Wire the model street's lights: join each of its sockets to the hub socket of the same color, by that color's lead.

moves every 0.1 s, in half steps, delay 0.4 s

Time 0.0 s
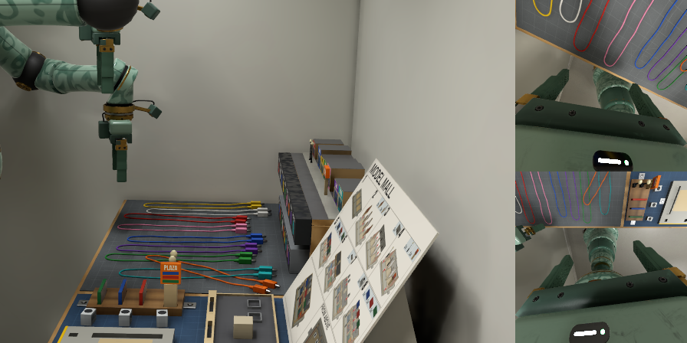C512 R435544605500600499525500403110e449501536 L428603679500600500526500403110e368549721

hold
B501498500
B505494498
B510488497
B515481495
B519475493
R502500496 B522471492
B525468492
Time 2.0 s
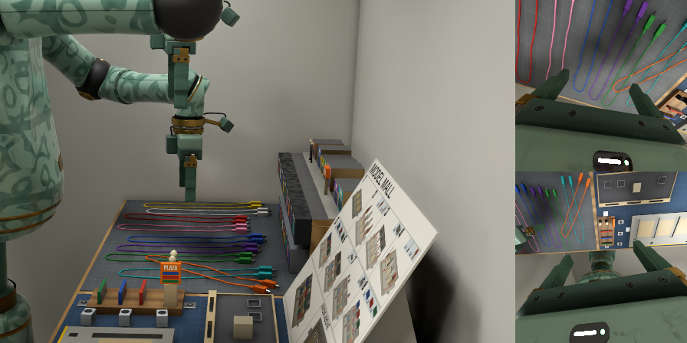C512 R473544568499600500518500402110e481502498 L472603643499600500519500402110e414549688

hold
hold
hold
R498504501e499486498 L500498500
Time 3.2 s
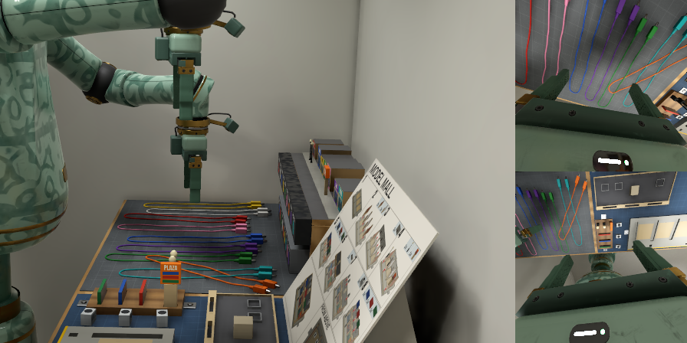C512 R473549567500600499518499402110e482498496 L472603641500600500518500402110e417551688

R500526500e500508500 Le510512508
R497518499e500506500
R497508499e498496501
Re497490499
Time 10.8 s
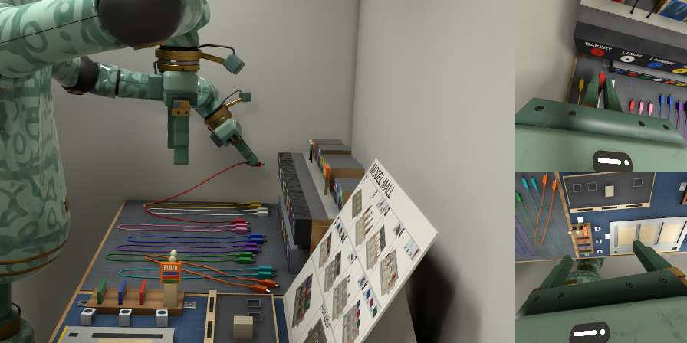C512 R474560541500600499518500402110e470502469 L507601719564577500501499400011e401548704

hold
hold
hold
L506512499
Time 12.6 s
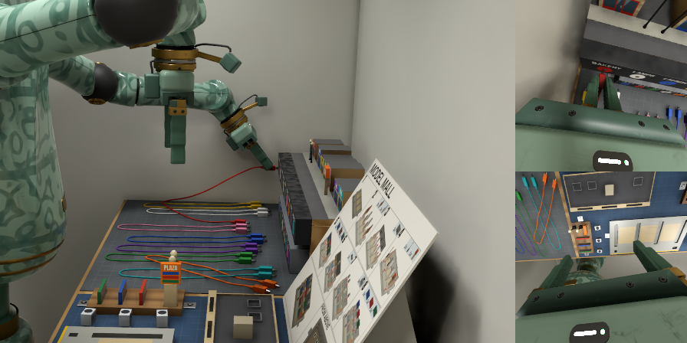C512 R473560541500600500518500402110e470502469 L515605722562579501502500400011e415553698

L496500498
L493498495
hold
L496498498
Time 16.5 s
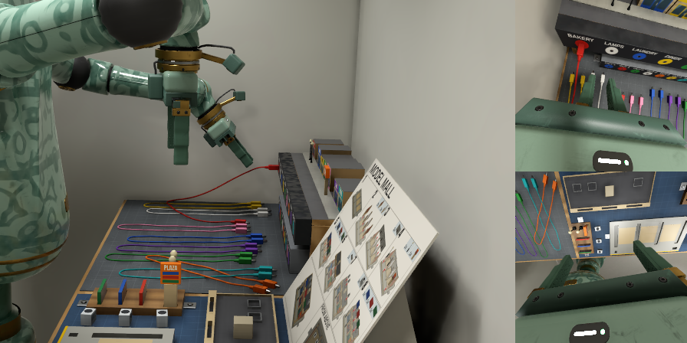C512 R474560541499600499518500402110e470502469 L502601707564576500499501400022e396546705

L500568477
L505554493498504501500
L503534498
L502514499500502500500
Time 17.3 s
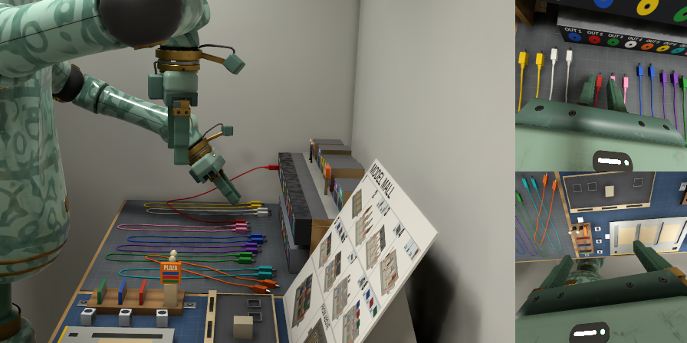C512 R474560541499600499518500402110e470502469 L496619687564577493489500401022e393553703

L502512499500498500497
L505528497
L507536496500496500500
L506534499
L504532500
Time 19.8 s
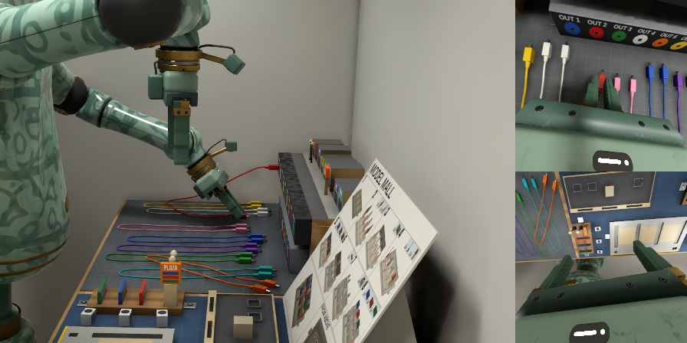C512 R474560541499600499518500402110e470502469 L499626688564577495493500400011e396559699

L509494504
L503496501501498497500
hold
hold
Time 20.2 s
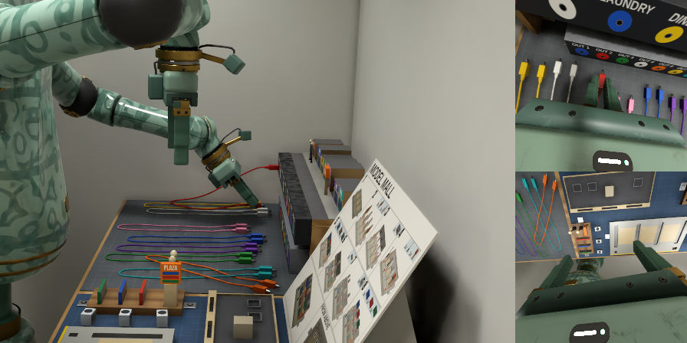C512 R474560541499600499518500402110e470502469 L507621691564577501501500400011e402561698

hold
L507512500
L514524501
L519530501
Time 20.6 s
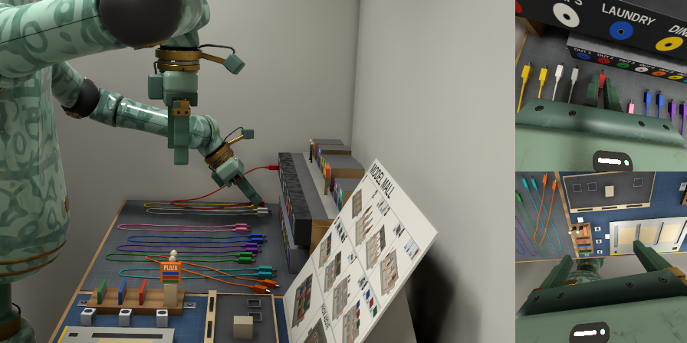C512 R474560541499600499518500402110e470502469 L509620691565576502503500400011e403561697

L520526502
L522516501
L523506500
L523502500
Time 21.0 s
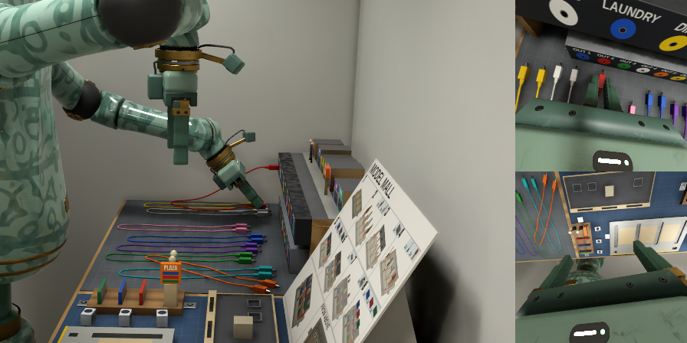C512 R474560541500600499518500402110e470502469 L510623691565576502503500400011e404563696

L524500502
L523498500
L530498503
hold
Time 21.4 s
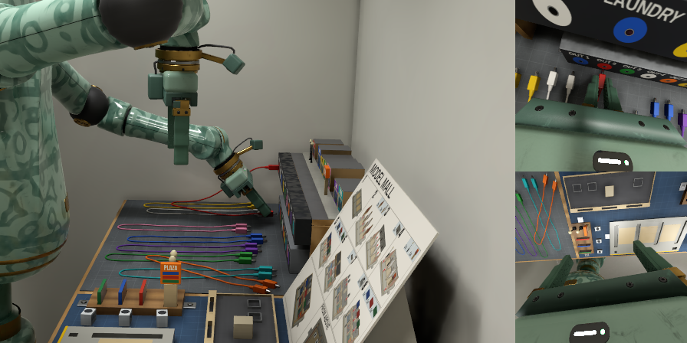C512 R474560541500600499518500402110e470502469 L515627691565576502503500400011e409565692

L519498505501498497500
hold
hold
L505498504
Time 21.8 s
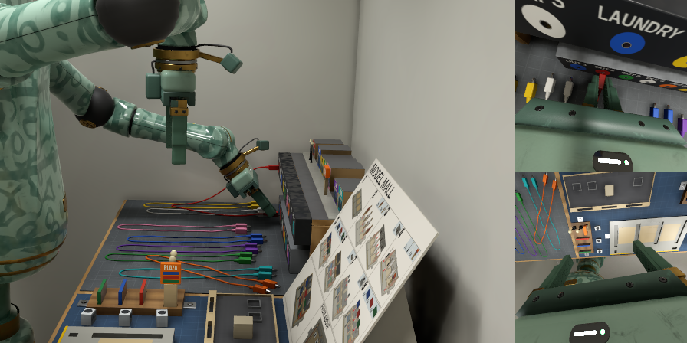C512 R473560541500600500518500402110e470502469 L518627691563577501502500400011e414565690

L498498504501498497511
L497498502
hold
hold
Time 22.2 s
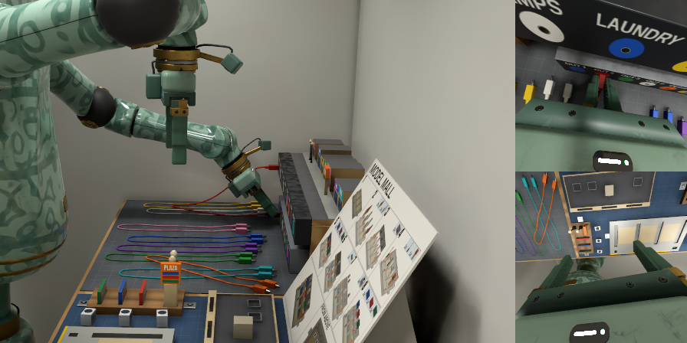C512 R473560541500600500518500402110e470502469 L518627691563577501502500400011e414565690

hold
hold
hold
hold
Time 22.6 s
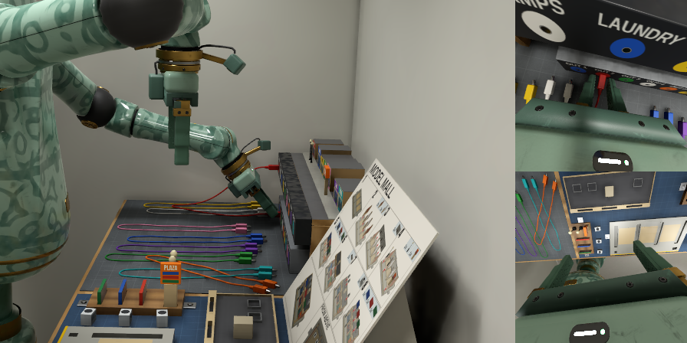C512 R474560541499600499518500402110e470502469 L518627692564577502503500400022e413565691

L481484499
L462468499
L444448500
L434434499
L428422500
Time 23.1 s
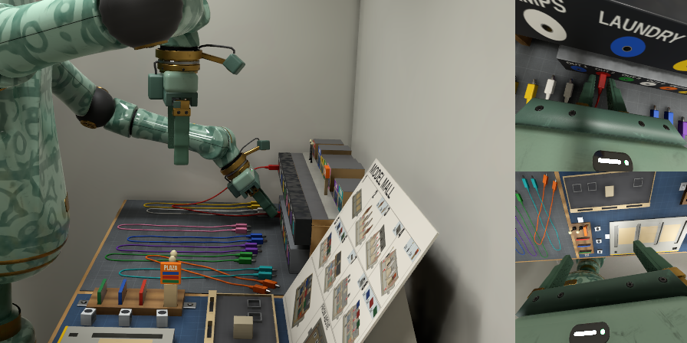C512 R474560541499600499518500402110e470502469 L518627692564577502503500400022e412565691

L431418505
L465428532
L505446560
L536492569
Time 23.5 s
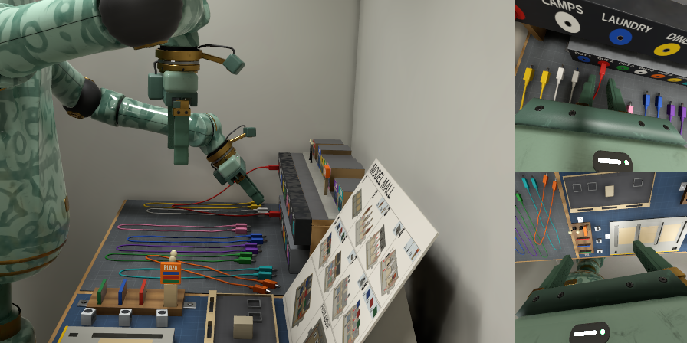C512 R474560541499600499518500402110e470502469 L508617692564577503503500400022e402560698

L546536559500498500500
L538568533
L524572514
L510558501
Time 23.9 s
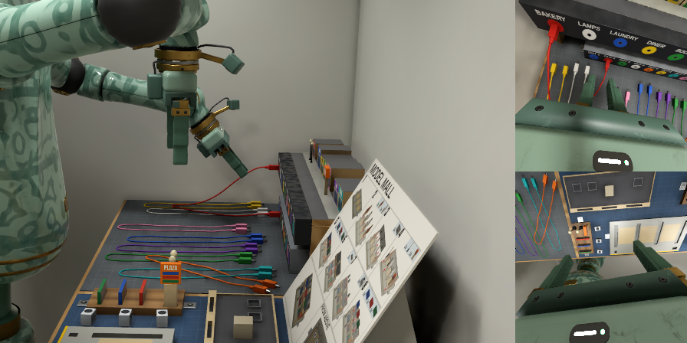C512 R474560541500600500518500402110e470502469 L500603698564577502503500400022e394548705

L504538500
L502520499
hold
hold
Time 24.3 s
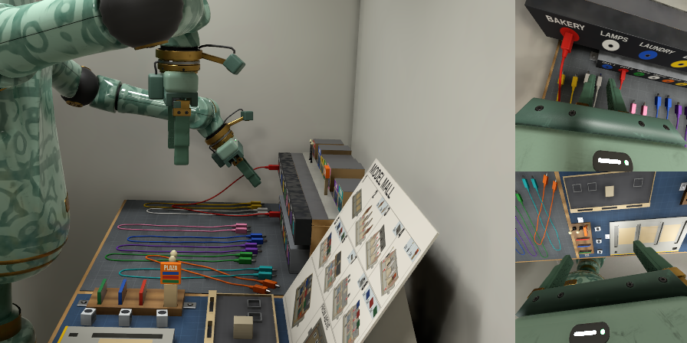C512 R474560541499600499518500402110e470502469 L508614706564577502504500400022e402556700

hold
hold
L503514501
L506528499
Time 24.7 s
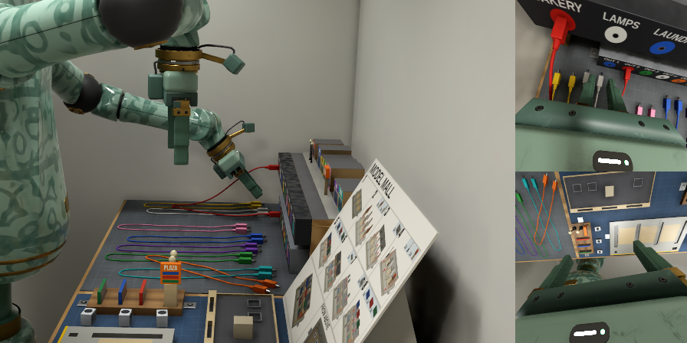C512 R474560541499600499518500402110e470502469 L509619706564577503504500400022e403559698

L508536498500502500500
L508534498
L506530499
L503526498
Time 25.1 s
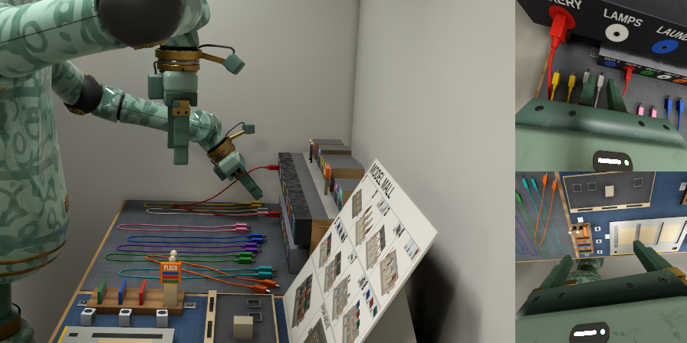C512 R474560541499600499518500402110e470502469 L510622706564577503504500400022e405560697

L503522498
L503518501
L500510500
hold
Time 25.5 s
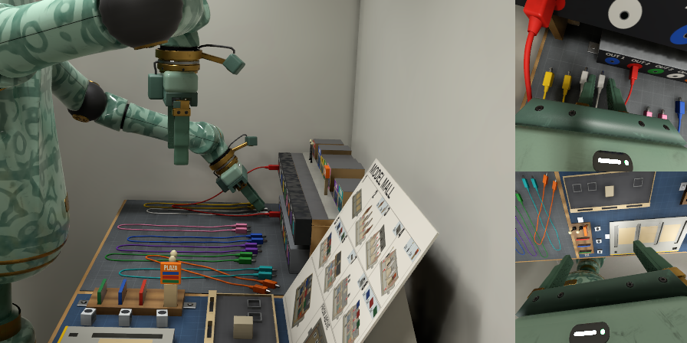C512 R474560541499600499518500402110e470502469 L511628705564577502503500400022e407563695

hold
L500500500500500500478
hold
hold
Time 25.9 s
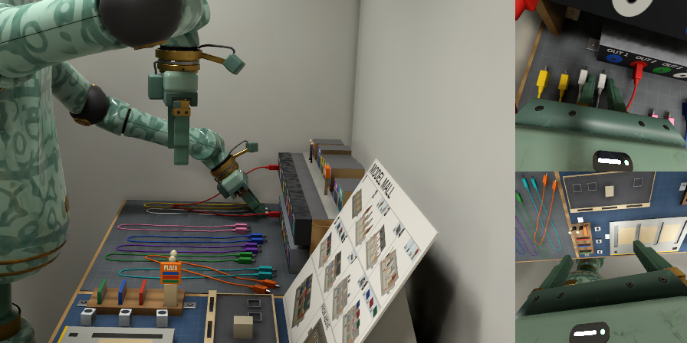C512 R474560541499600499518500402110e470502469 L511631705564576502503500400022e408564693

hold
hold
hold
L496482500
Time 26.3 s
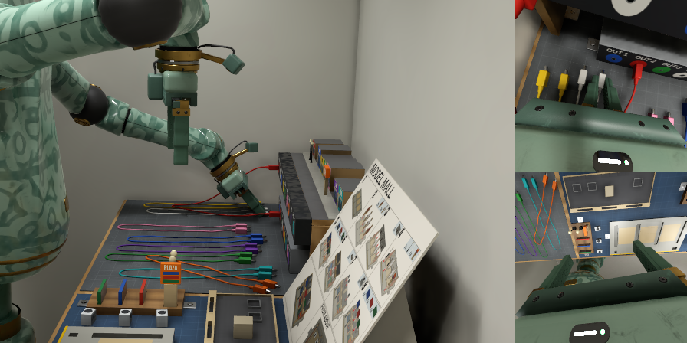C512 R474560541499600499518500402110e470502469 L511631705564576502503500400011e408564693

L494462501
L493436500
L493420500
L493410500
L493408500
L493416500498502501500
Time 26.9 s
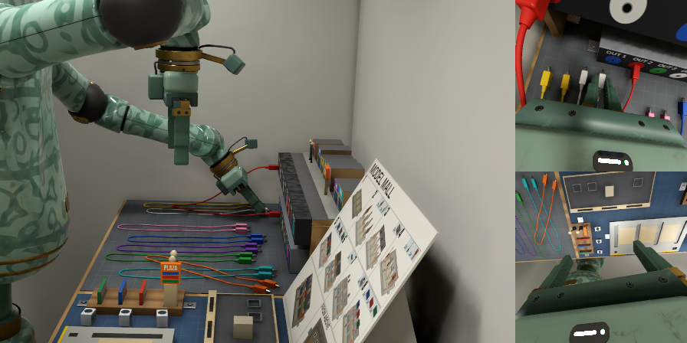C512 R474560541499600499518500402110e470502469 L511628705564577502503500400011e407563695

L494428501
L496450500
L498468501
hold
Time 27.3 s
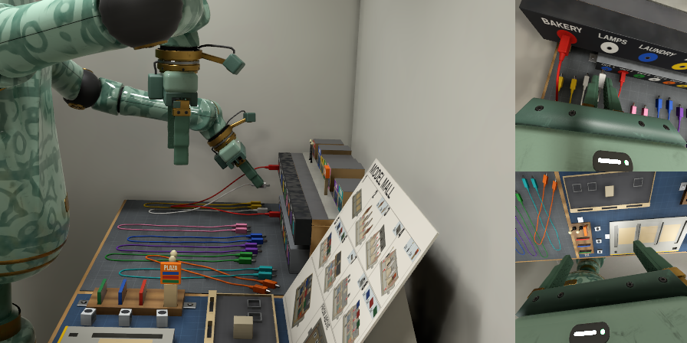C512 R474560541499600499518500402110e470502469 L509608705564576503503501400011e402553702

L500496500
hold
hold
hold
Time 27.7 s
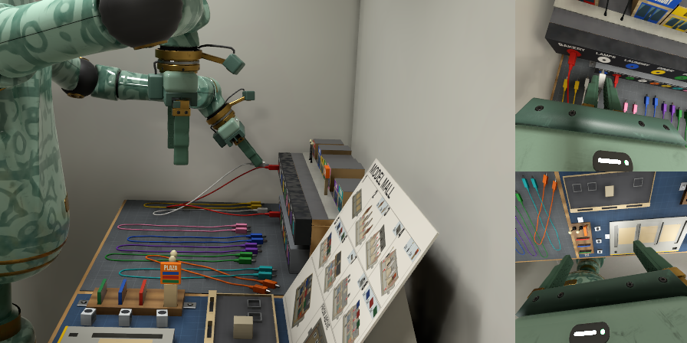C512 R474560541499600499518500402110e470502469 L508599706564577502503500400011e401550703

L506512499
L515524498
L521530500
L523526500
L523516500
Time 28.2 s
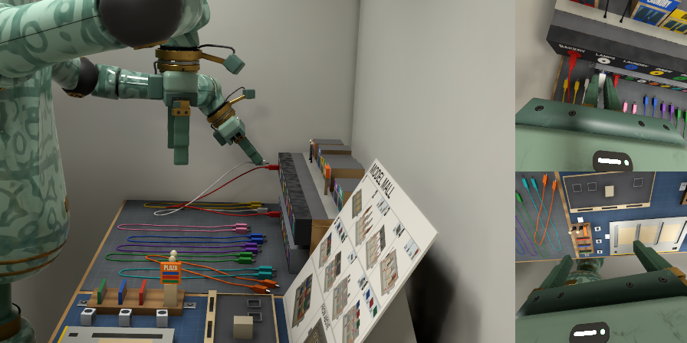C512 R474560541499600499518500402110e470502469 L509599706564577502503500400011e401550703

L523508500
L523502500
L525498499
L528498500
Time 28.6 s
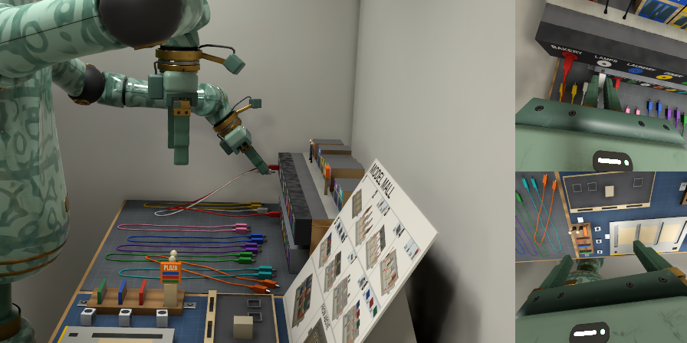C512 R474560541499600499518500402110e470502469 L513605705564577501502500400011e405554701

L532500502
L524502502
hold
hold
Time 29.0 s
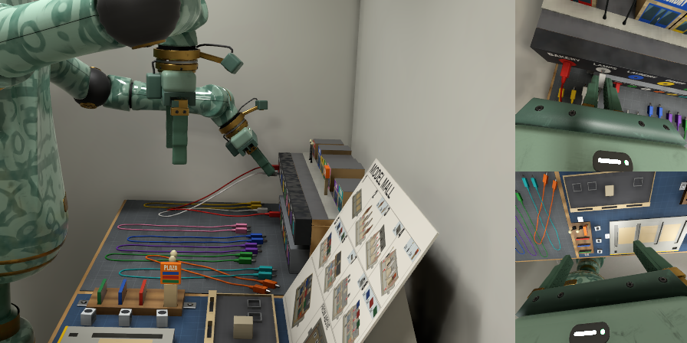C512 R473560541500600500518500402110e470502469 L517605706564577501502500400011e410555698

hold
L507500500
L498500501500498496511
L497500499
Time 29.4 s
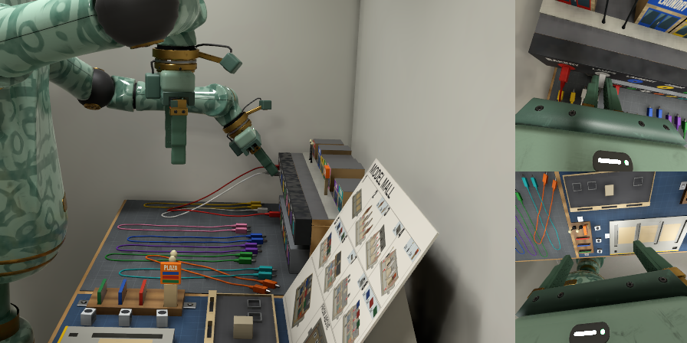C512 R473560541500600500518500402110e470502469 L518605706563578501502500400011e412556697

L495502499
hold
hold
hold
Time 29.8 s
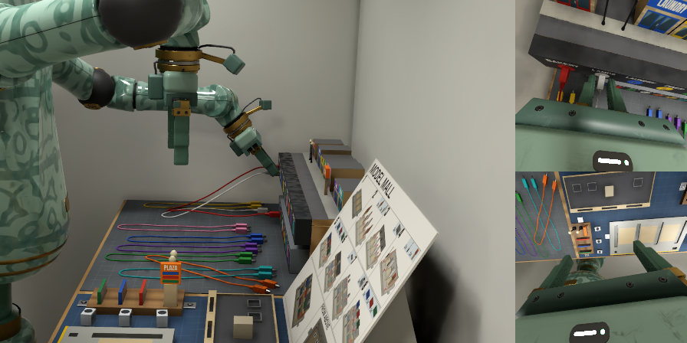C512 R474560541499600499518500402110e470502469 L519605705564577501503499400022e411556698

hold
L483484498
L466472497
L452468482
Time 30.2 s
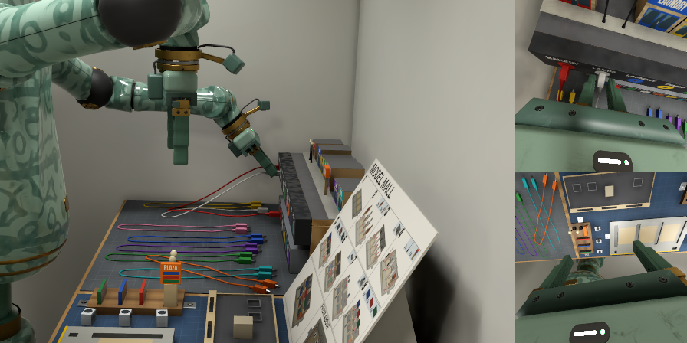C512 R474560541499600499518500402110e470502469 L518605706564577502503500400022e410556698

L448476459
L460488428
L475496406500502500500
L485500391
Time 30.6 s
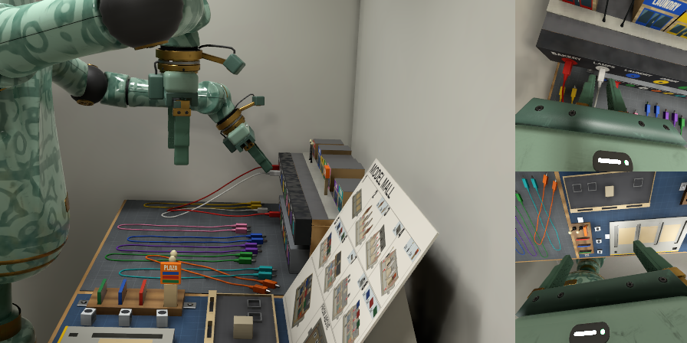C512 R474560541499600499518500402110e470502469 L513602705564576502503500400022e407554700

L486500392
L486504392e517524485
L486512397
L493536413
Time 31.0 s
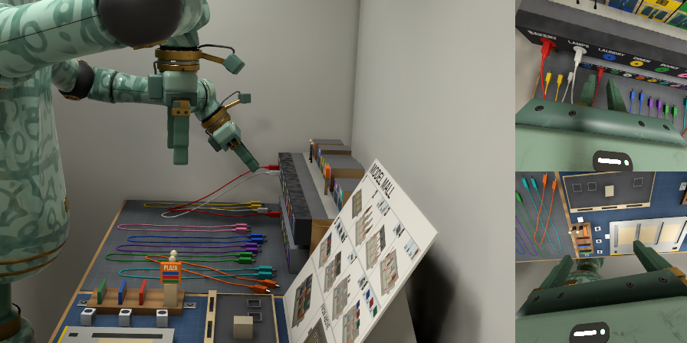C512 R474560541499600499518500402110e470502469 L506599687565576502503500400022e399552702

L500564433
L507576464
L508572486
L506554499
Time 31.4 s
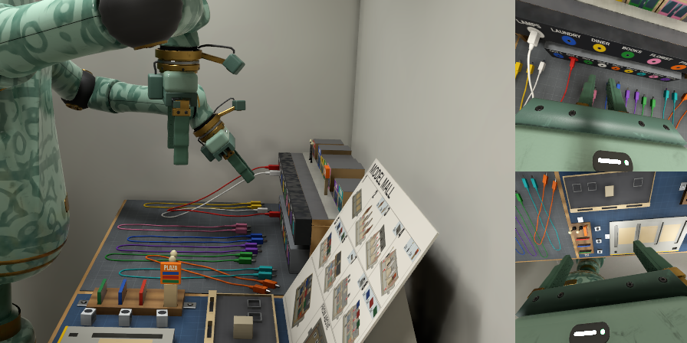C512 R474560541499600499518500402110e470502469 L503603666565576502503500400022e403559698

L503534501
L503516501
hold
hold
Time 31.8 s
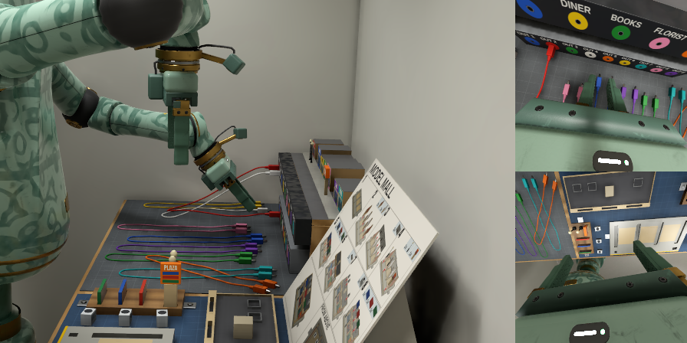C512 R474560541499600499518500402110e470502469 L505616661564576502503500400022e405566693

hold
hold
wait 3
L500498500
hold
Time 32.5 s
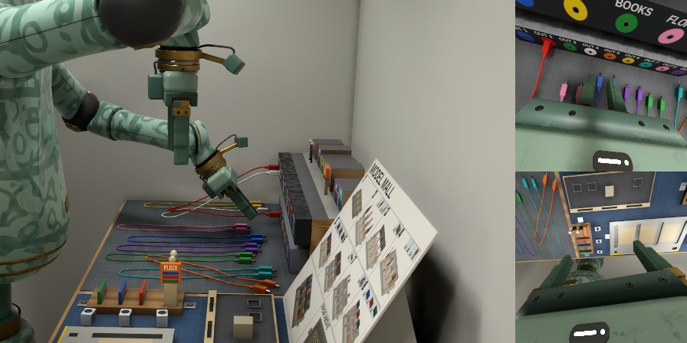C512 R474560541499600499518500402110e470502469 L505619661565576502503500400022e405568692

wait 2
L504520500500498500500
L507538500500496500500
L508544498500496500500
L506538499500496500500
L504532500
L503526501
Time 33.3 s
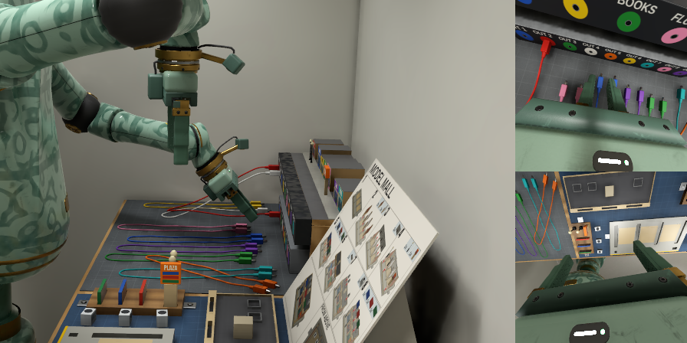C512 R474560541499600499518500402110e470502469 L506623661564576502504500400022e405570690

L500516500
hold
hold
L500498500500500500478
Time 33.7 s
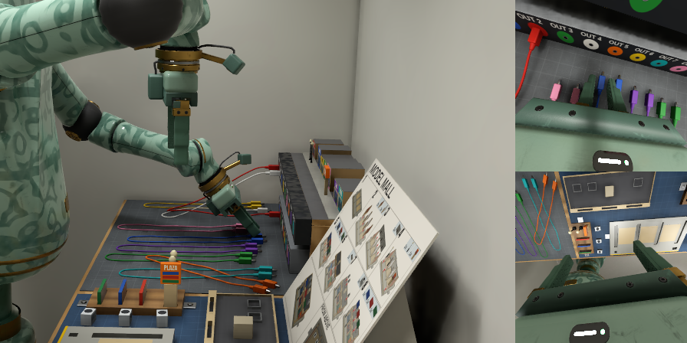C512 R474560541499600499518500402110e470502469 L508629661564577504506500400022e406573687

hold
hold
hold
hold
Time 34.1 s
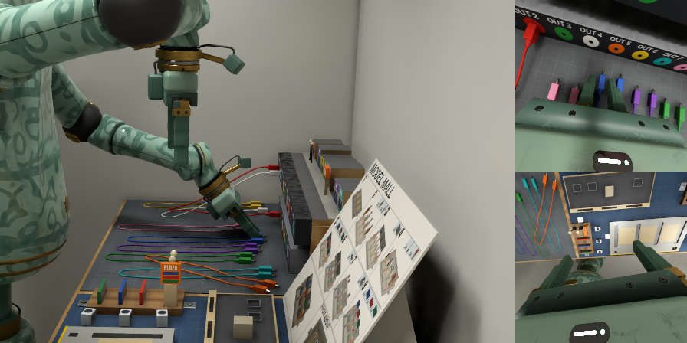C512 R474560541499600499518500402110e470502469 L507631661564577504506500400022e406573687

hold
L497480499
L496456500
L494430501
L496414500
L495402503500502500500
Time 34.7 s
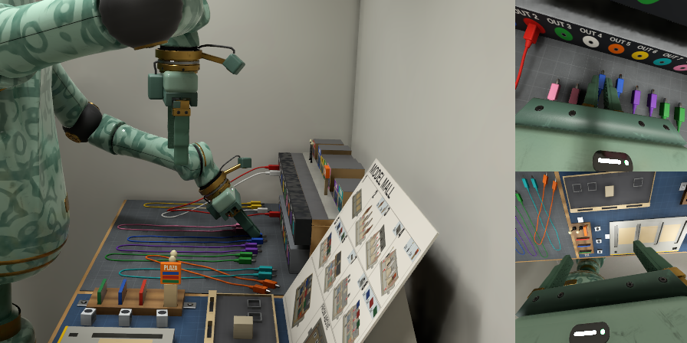C512 R474560541499600499518500402110e470502469 L507630661564577504506500400011e406573687

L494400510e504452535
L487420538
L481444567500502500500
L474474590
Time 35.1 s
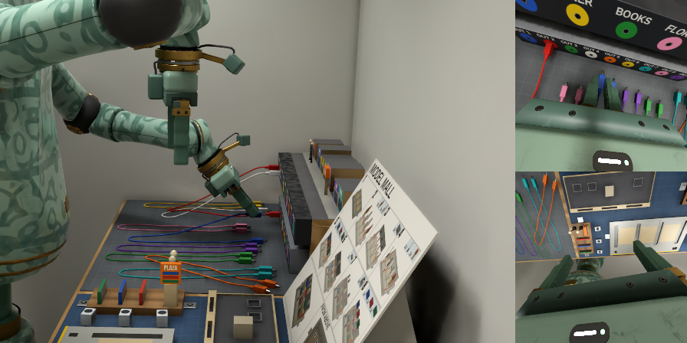C512 R474560541499600499518500402110e470502469 L507616661564576503506500400012e406569691

L470494599500502500500
L469506602
L473510597500502500500
L486526580
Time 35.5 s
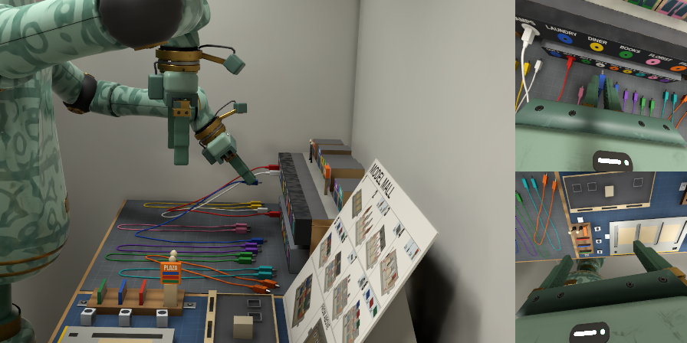C512 R474560541499600500518500402110e470502469 L504601671565576503504500400011e403559699

L505544560
L531560533
L549568513
L548560511
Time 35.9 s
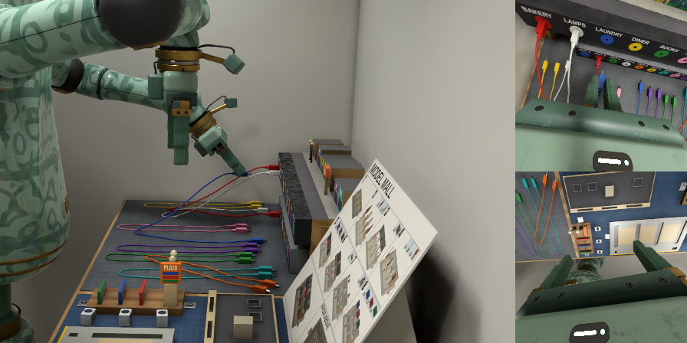C512 R474560541499600500518500402110e470502469 L498602691565576502503500400011e393548705

L536544518
L520524523
L510512522
hold
